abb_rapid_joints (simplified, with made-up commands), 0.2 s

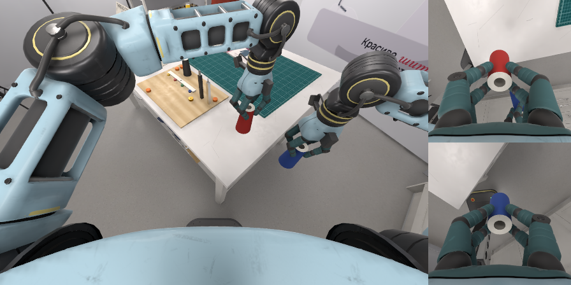R joints 105 77 -93 137 -79 96 -25, 334 -249 195, 0 0 -100, -9 -100 0, 16, tips 19 -16 131, 19 17 130, -19 18 130, -19 -18 130. L joints 109 -6 -94 68 -71 91 12, 444 -104 239, 0 0 -100, 49 -87 0, 19, tips 19 17 130, 19 -18 130, -19 -17 130, -19 18 130. Torso joints 721. Base. Head 0 57. Camera 123 -1 557, 54 0 -84, 0 -100 0
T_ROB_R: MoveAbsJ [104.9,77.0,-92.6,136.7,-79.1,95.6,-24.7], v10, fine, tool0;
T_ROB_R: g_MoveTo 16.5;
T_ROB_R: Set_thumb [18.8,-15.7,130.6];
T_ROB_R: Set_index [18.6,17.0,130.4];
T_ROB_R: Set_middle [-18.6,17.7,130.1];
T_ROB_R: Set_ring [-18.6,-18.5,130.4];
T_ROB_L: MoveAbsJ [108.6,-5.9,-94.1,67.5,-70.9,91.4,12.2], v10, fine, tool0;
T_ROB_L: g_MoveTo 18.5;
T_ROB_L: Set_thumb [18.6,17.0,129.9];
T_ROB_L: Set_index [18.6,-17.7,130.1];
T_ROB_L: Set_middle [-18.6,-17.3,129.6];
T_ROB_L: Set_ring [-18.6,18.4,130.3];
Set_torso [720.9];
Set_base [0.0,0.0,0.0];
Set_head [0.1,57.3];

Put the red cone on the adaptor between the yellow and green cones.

T_ROB_R: MoveAbsJ [104.9,77.1,-92.6,136.7,-79.1,95.6,-24.9], v100, fine, tool0;
T_ROB_R: g_MoveTo 1.6;
T_ROB_R: Set_thumb [18.8,-8.2,127.6];
T_ROB_R: Set_index [19.6,2.0,124.5];
T_ROB_R: Set_middle [-17.6,3.9,125.2];
T_ROB_R: Set_ring [-17.6,-1.6,123.5];
T_ROB_L: MoveAbsJ [108.6,-6.0,-94.1,67.3,-70.9,91.5,12.2], v80, fine, tool0;
T_ROB_L: g_MoveTo 3.3;
T_ROB_L: Set_thumb [18.5,11.9,128.5];
T_ROB_L: Set_index [19.6,-5.7,126.0];
T_ROB_L: Set_middle [-17.6,-5.5,124.8];
T_ROB_L: Set_ring [-17.6,3.5,124.5];
Set_base [2.9,-20.3,0.8];
